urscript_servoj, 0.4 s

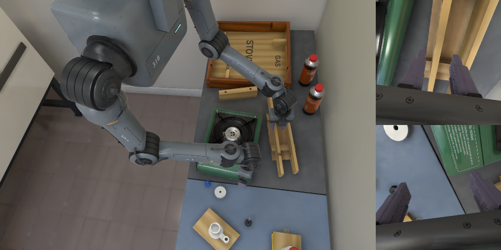R joints 0 1 -26 78 -3 -78 29, 380 -82 146, 0 0 -100, 0 100 0, 94. L joints 6 4 -10 66 -16 -71 -42, 430 201 114, 0 0 -100, 92 40 0, 38. Torso joints 757. Base. Camera 457 -484 1262, -31 41 -86, 90 42 -13
servoj([0.0053, 0.0102, -0.4529, 1.3602, -0.0532, -1.3606, 0.5051]) # right
rq_move(0) # right
servoj([0.1060, 0.0698, -0.1696, 1.1575, -0.2796, -1.2394, -0.7374]) # left
rq_move(151) # left
set_torso([0.757])
set_base([0.000, 0.000, 0.0000])

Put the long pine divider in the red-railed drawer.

servoj([0.1131, 0.0730, -0.1758, 1.1289, -0.2743, -1.2162, -0.7389]) # left
